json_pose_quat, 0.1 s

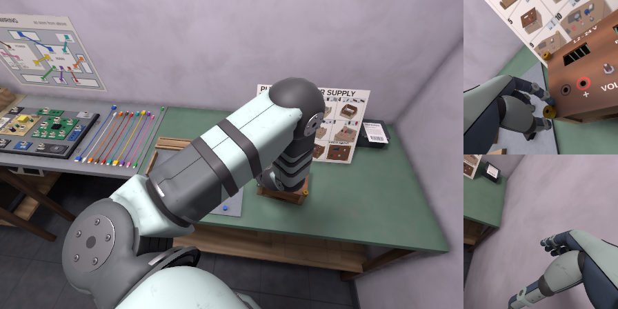R 332 -454 549, 0 0 -100, 100 0 0, 81, tips 13 -10 103, 18 89 104, 3 90 105, -11 90 102. L 472 255 94, -1 1 -100, -54 -84 0, 3, tips 1 -27 105, 25 -49 105, 6 -37 59, -8 -35 52. Base. Head 43 52. Camera 109 50 763, 45 42 -79, 69 -73 0
{"right": {"position": [0.332, -0.454, 0.549], "rotation": [0.001, -0.707, -0.707, 0.000], "gripper": 0.081, "thumb": [0.013, -0.010, 0.103], "index": [0.018, 0.089, 0.104], "middle": [0.003, 0.090, 0.105], "ring": [-0.011, 0.090, 0.102]}, "left": {"position": [0.472, 0.255, 0.094], "rotation": [0.004, -0.959, 0.283, 0.004], "gripper": 0.003, "thumb": [0.001, -0.027, 0.105], "index": [0.025, -0.049, 0.105], "middle": [0.006, -0.037, 0.059], "ring": [-0.008, -0.035, 0.052]}, "base": [0.000, 0.000, 0.000], "head": [0.757, 0.906]}

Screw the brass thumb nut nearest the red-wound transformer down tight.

{"left": {"gripper": 0.011, "thumb": [0.010, -0.021, 0.105], "index": [0.016, -0.055, 0.105], "middle": [0.006, -0.037, 0.058]}}
